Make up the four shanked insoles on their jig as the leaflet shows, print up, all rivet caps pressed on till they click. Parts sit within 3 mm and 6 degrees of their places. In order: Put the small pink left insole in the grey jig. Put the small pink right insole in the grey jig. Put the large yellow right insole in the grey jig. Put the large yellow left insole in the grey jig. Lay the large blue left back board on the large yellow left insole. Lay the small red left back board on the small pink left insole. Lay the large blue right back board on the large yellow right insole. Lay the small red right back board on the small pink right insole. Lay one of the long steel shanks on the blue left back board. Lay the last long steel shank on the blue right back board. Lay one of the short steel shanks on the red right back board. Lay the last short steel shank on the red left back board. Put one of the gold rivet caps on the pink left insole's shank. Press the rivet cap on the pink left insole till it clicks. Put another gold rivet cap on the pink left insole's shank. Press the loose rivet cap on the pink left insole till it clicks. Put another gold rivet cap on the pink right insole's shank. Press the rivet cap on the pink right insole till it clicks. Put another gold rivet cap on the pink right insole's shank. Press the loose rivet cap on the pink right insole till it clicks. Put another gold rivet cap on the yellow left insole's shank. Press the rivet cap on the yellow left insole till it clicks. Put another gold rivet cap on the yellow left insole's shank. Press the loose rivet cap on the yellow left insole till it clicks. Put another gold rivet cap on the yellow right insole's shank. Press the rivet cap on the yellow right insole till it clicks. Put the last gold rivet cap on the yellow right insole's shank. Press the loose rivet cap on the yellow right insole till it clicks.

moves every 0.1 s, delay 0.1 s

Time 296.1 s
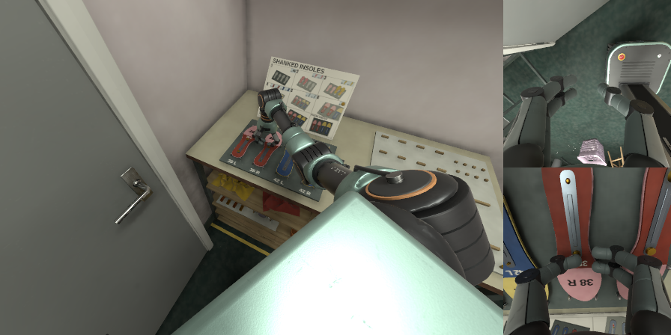C552 R515659408500600500411500546013t500484631i512514631m488514631e541602333 L417686220492599490586512549030t500524645i512477647m488477647e462619158 E464552

Rt500501499
R500498499
hold
hold
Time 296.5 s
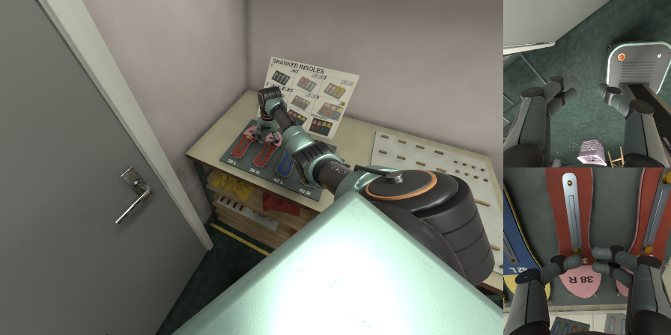C552 R515657408500600500411500546012t500485630i512514631m488514631e541602333 L417686220491599490586512549030t500524645i512477647m488477647e462619158 E464552

hold
B497496497
B490489492
B482479487
B474471482
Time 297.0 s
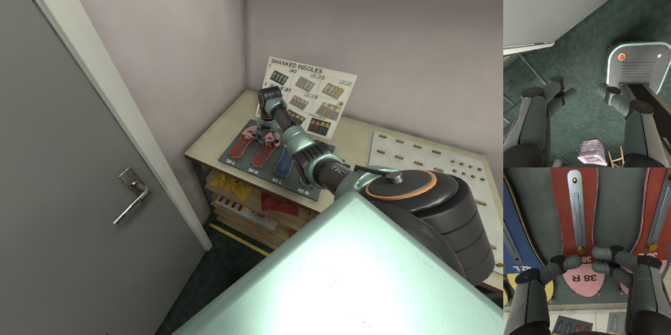C552 R516657408501600500411501546012t500485630i512514631m488514631e546603332 L418686220492599490586512549030t500524645i512477647m488477647e466619158 E464552

B467464476
B461458471
B458454468
B456452468
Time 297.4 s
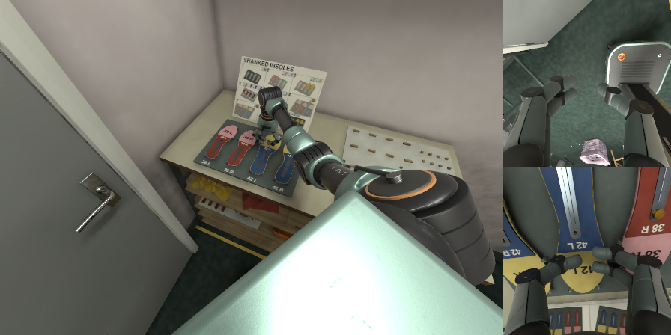C552 R515657408500600500411500546012t500485630i512514631m488514631e546603332 L417686220491599491586512549030t500524645i512477647m488477647e465619158 E464552

B454450466
R500499499 B455451466
B457453468
B459455470
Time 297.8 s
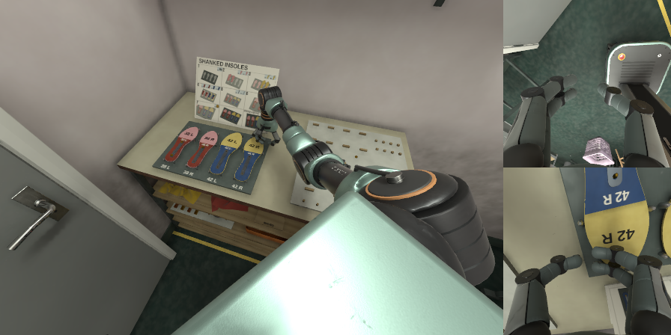C552 R515658408500600500411500546012t500485630i512514631m488514631e546602332 L416685220491599490586512549030t500524645i512477647m488477647e465619158 E464552

B465462474
B471468478
B477474482
B485483488
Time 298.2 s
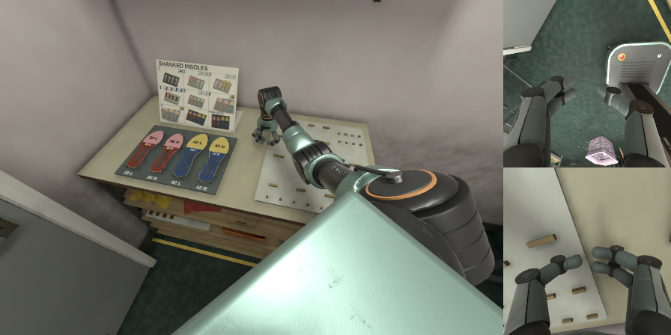C552 R514658408500600500411500546012t500485630i512514631m488514631e542602333 L416685220491599490586512549030t500524645i512477647m488477647e462619158 E464552

B493493495
hold
hold
hold
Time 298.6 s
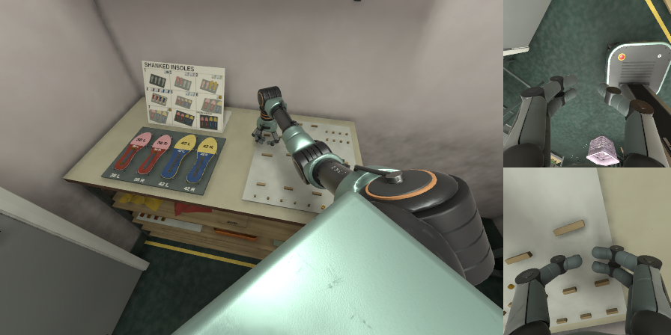C552 R514657408500600500411500546012t500485630i512514631m488514631e540602333 L416686220491599490586512549030t500524645i512477647m488477647e461619158 E464552

hold
hold
hold
hold
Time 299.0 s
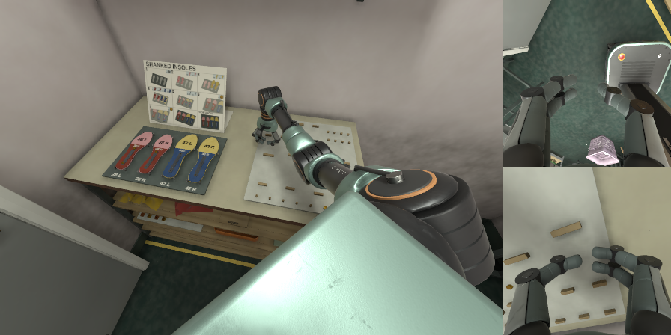C552 R515658408500600500411500546012t500485630i512514631m488514631e541602333 L416685220491599490586512549030t500524645i512477647m488477647e462619158 E464552

hold
R506499499500498500500t500499500i500501500m500502500
R515498499500495500500
R528498499500491500500
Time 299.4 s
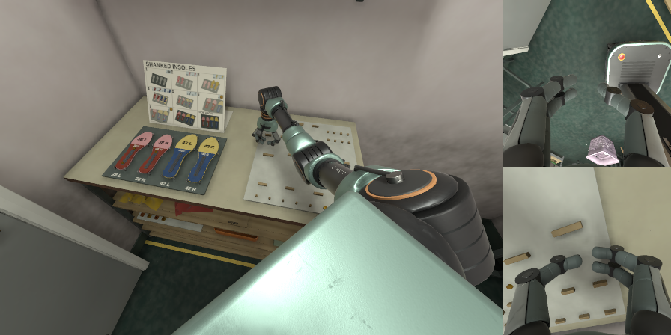C552 R517658408500600500410500544013t500484630i512515631m488514631e544603333 L417686220492599490586512549030t500524645i512477647m488477647e463619158 E464552

R538499499500487500500
R544499499500485500500
R545498499500484500500
R546498499500483500500
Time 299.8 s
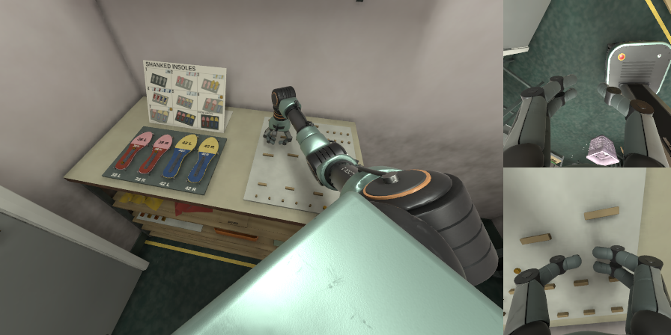C552 R532657408500600500404500526014t500484630i512515631m488516631e556602332 L416686220491599490586512549030t500524645i512477647m488477647e462619158 E464552

R546498500500483500500
R546498500501484500500
R545498499501484500500
R541499499500485500500
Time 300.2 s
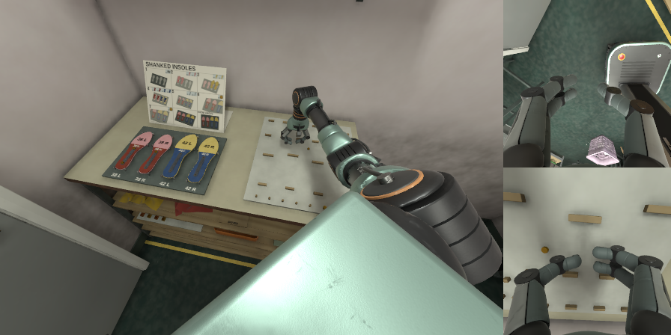C552 R552657408500600500400500502014t500484630i512515631m488516631e570599330 L416686220491599490586512549030t500524645i512477647m488477647e462619158 E464552

R534500499500488500500
R524502499500492500500
R513501499500496500500
R505500498
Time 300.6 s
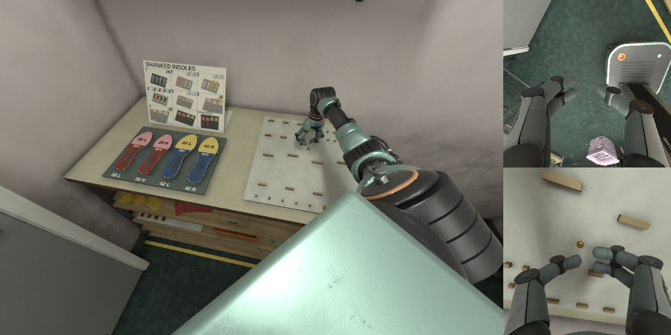C552 R564658408500600500401500487014t500484630i512515631m488516631e575596329 L416686220491599490586512549030t500524645i512477647m488477647e462619158 E464552

hold
hold
R500499499
hold
hold
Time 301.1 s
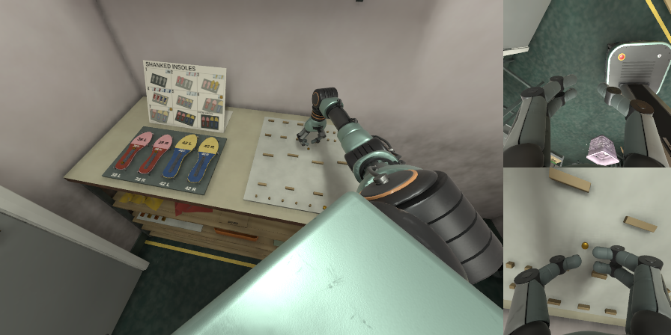C552 R565658408500600500401500486014t500484630i512515631m488516631e575596329 L416686220491599490586512549030t500524645i512477647m488477647e462619158 E464552

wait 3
R500501499
R500506499500499500500
R501511499
R501514499
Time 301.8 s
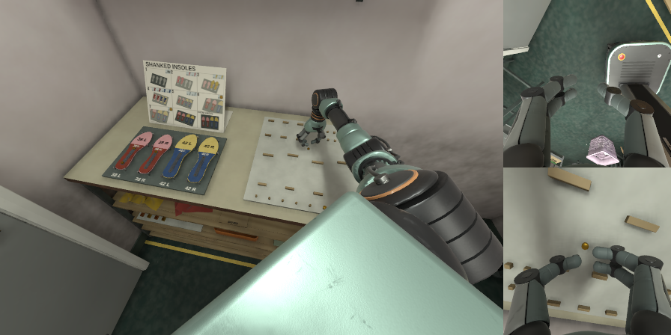C552 R565661408500600500401500485014t500484630i512515631m488516631e574597330 L416686220491599490586512549030t500524645i512477647m488477647e462619158 E464552

R501513500
R500510499
R500506499
R500503498
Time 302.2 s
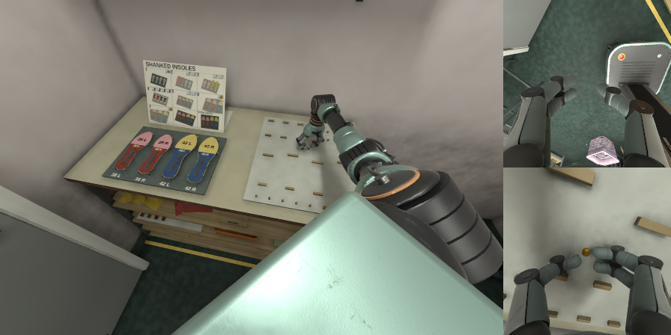C552 R566666409500600500401500485014t500484630i512515631m488516631e572598330 L416686220491599490586512549030t500524645i512477647m488477647e462619158 E464552

R500501499
R500500499
hold
hold
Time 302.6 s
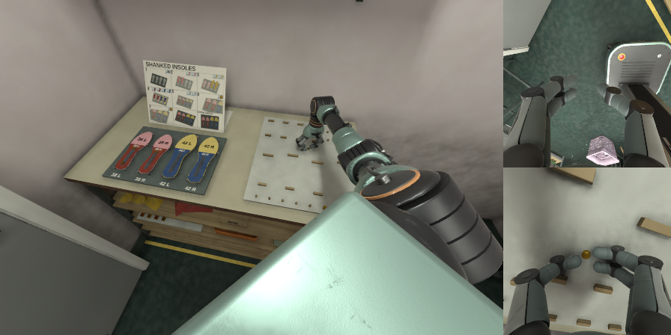C552 R566667409500600500401500485014t500484630i512515631m488516631e571598330 L416686220491599490586512549030t500524645i512477647m488477647e462619158 E464552

Rt500505500i500495500m500495500
hold
Rt500505500i500495500m500495500
Rt500504500i500495500m500495500
Rt500499500i500499500m500495500
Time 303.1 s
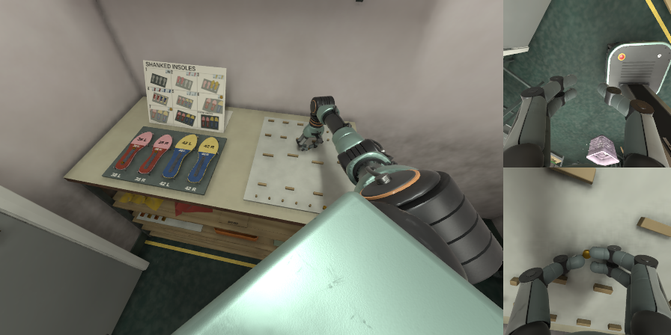C552 R566667409500600500401500485005t500488630i512511632m488510631e571598330 L416686220491599490586512549030t500524645i512477647m488477647e462619158 E464552

Rm500494499
Rt500501498i500497498m500499499
Rt500503498
hold
R500498499
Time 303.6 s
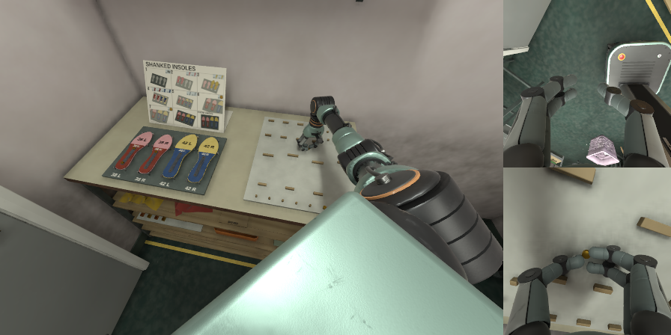C552 R566667409500600500401500485004t500488630i512510631m488507630e571598330 L416686220491599490586512549030t500524645i512477647m488477647e462619158 E464552

R500496499
R500492499
R500488498
R500484498
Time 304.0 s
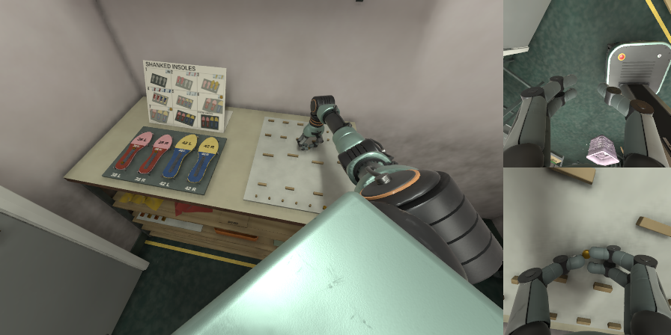C552 R566665409500600500401500485004t500488630i512511631m488507630e573597330 L416686220491599490586512549030t500524645i512477647m488477647e462619158 E464552

R500482499
R500483499
R500488499
hold
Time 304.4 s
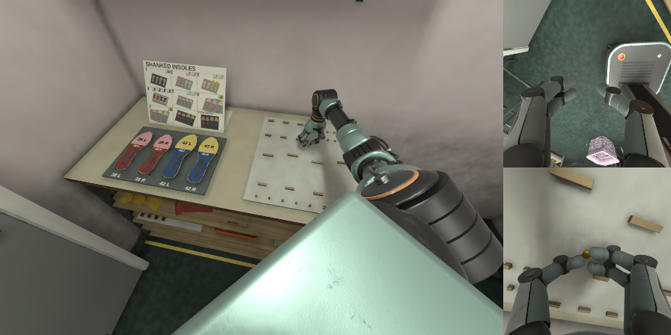C552 R566659409500600500401500485004t500488630i512511631m488507630e575596330 L416686220491599490586512549030t500524645i512477647m488477647e462619158 E464552

hold
R500498498
hold
hold
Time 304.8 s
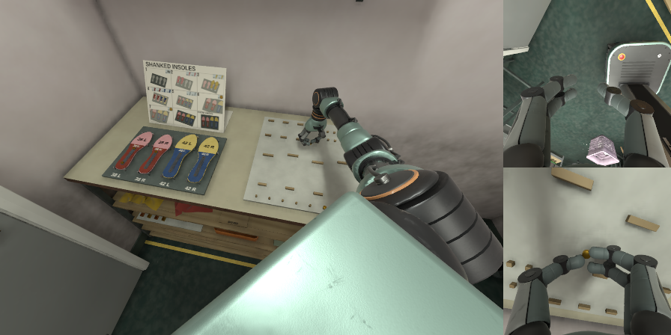C552 R566658409500600500401500485004t500488630i512511631m488507630e575596330 L416686220491599490586512549030t500524645i512477647m488477647e462619158 E464552

hold
B504505505
B510513514
R497498499 B518524524
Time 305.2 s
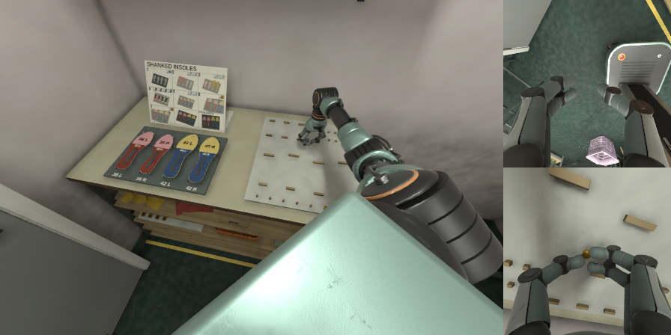C552 R565659409499600500401499485004t500488630i512511631m488507630e573596330 L415685220491599490586513549030t500524645i512477647m488477647e460619158 E464552

B525533533
B531541541
R497499499500500499500 B535547548
R500499499 B538551552
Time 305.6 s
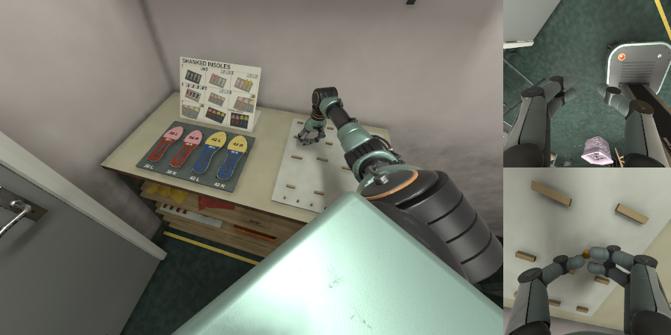C552 R565658408500600500401500485004t500488630i512511631m488507630e575596329 L416686220491599490586512549030t500524645i512477647m488477647e461619157 E464552

B539553554
B540555556
B537552553
B536550551
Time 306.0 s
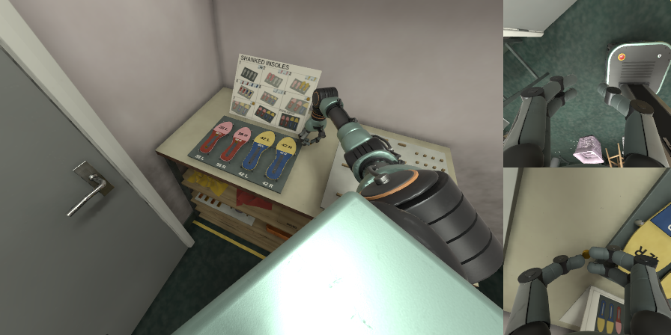C552 R566658408500600500401500485004t500488630i512511631m488507630e576596329 L417686220492599490586512549030t500524645i512477647m488477647e462619157 E464552

B533545546
B527536538
B521528530
B514519520
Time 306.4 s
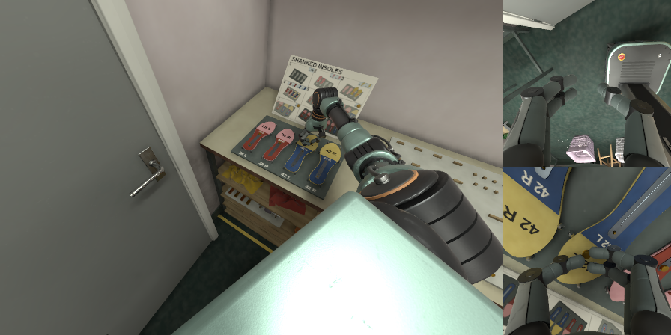C552 R567658408501600500401501485004t500488630i512511631m488507630e577596329 L418686220492599490586512549030t500524645i512477647m488477647e464619157 E464552

R504500499 B508510510
hold
hold
hold
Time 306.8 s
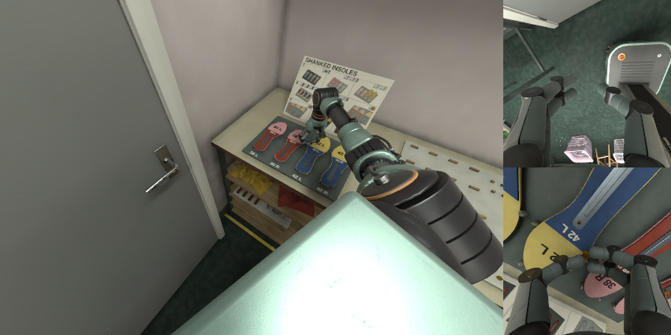C552 R566658408500600500401500485004t500488630i512511631m488507630e575596329 L417686220491599491586512549030t500524645i512477647m488477647e462619158 E464552

hold
hold
hold
hold
